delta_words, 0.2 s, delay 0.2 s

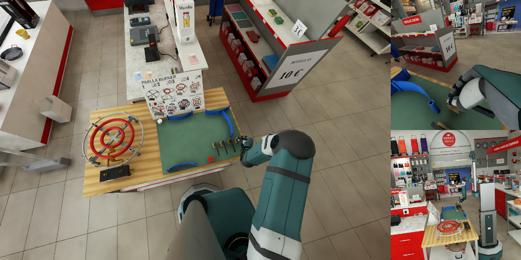R 307 858 325, -36 68 64, 92 14 37, 0, tips 15 31 124, 20 45 118, 5 46 116. Base. Head 77 66. Camera 921, 0 91 41, 100 0 0

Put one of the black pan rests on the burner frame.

R right 1 up 22 tipaway 0t502531487i499486492m502488491 B500500500
